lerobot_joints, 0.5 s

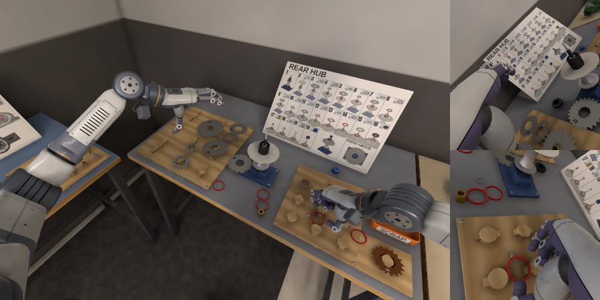R joints 61 64 -84 118 60 -42 31, 470 -187 37, -10 12 -99, 85 53 -2, 28, tips 16 17 107, 16 77 107, 6 44 74, -10 40 66, -21 39 60. L joints 46 47 -31 89 96 -60 -39, 625 214 197, 22 -35 -91, -49 77 -41, 96, tips 15 36 106, 21 -130 107, 4 -130 108, -13 -131 104, -30 -124 85. Torso joints 709. Base. Head 13 45. Camera 129 19 596, 68 16 -71, 23 -97 0
{"right_j1.pos": 60.9, "right_j2.pos": 64.2, "right_j3.pos": -84.3, "right_j4.pos": 117.5, "right_j5.pos": 59.7, "right_j6.pos": -42.0, "right_j7.pos": 30.9, "right_grip.pos": 29, "right_thumb_x.pos": 16.1, "right_thumb_y.pos": 17.4, "right_thumb_z.pos": 106.6, "right_index_x.pos": 16.1, "right_index_y.pos": 76.6, "right_index_z.pos": 107.4, "right_middle_x.pos": 5.9, "right_middle_y.pos": 43.7, "right_middle_z.pos": 74.4, "right_ring_x.pos": -10.0, "right_ring_y.pos": 40.0, "right_ring_z.pos": 66.0, "right_little_x.pos": -21.5, "right_little_y.pos": 39.2, "right_little_z.pos": 59.6, "left_j1.pos": 46.2, "left_j2.pos": 46.7, "left_j3.pos": -31.2, "left_j4.pos": 89.2, "left_j5.pos": 95.5, "left_j6.pos": -60.1, "left_j7.pos": -39.3, "left_grip.pos": 100, "left_thumb_x.pos": 14.8, "left_thumb_y.pos": 35.8, "left_thumb_z.pos": 106.0, "left_index_x.pos": 21.1, "left_index_y.pos": -130.0, "left_index_z.pos": 107.3, "left_middle_x.pos": 4.2, "left_middle_y.pos": -130.3, "left_middle_z.pos": 108.1, "left_ring_x.pos": -12.7, "left_ring_y.pos": -131.0, "left_ring_z.pos": 104.5, "left_little_x.pos": -30.4, "left_little_y.pos": -124.1, "left_little_z.pos": 84.5, "t1.pos": 708.9, "forward.pos": 0.0, "left.pos": 0.0, "turn_left.pos": 0.0, "pan.pos": 13.1, "tilt.pos": 45.4}

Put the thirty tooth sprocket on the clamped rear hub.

{"right_j1.pos": 56.9, "right_j2.pos": 62.8, "right_j3.pos": -84.8, "right_j4.pos": 114.0, "right_j5.pos": 55.8, "right_j6.pos": -36.9, "right_j7.pos": 31.5, "right_grip.pos": 29, "right_thumb_x.pos": 16.1, "right_thumb_y.pos": 17.3, "right_thumb_z.pos": 106.5, "right_index_x.pos": 16.0, "right_index_y.pos": 76.8, "right_index_z.pos": 107.4, "right_middle_x.pos": 6.0, "right_middle_y.pos": 43.8, "right_middle_z.pos": 74.7, "right_ring_x.pos": -10.0, "right_ring_y.pos": 40.0, "right_ring_z.pos": 66.0, "right_little_x.pos": -21.0, "right_little_y.pos": 39.2, "right_little_z.pos": 58.9, "left_j1.pos": 46.3, "left_j2.pos": 46.7, "left_j3.pos": -31.3, "left_j4.pos": 89.2, "left_j5.pos": 95.5, "left_j6.pos": -60.1, "left_j7.pos": -39.2, "left_grip.pos": 100, "left_thumb_x.pos": 14.2, "left_thumb_y.pos": 35.7, "left_thumb_z.pos": 106.7, "left_index_x.pos": 21.1, "left_index_y.pos": -129.9, "left_index_z.pos": 107.3, "left_middle_x.pos": 3.8, "left_middle_y.pos": -130.4, "left_middle_z.pos": 108.5, "left_ring_x.pos": -12.9, "left_ring_y.pos": -131.1, "left_ring_z.pos": 104.3, "left_little_x.pos": -30.4, "left_little_y.pos": -125.0, "left_little_z.pos": 83.2, "t1.pos": 708.9, "forward.pos": -0.1, "left.pos": 0.0, "turn_left.pos": 0.0, "pan.pos": 13.1, "tilt.pos": 45.4}
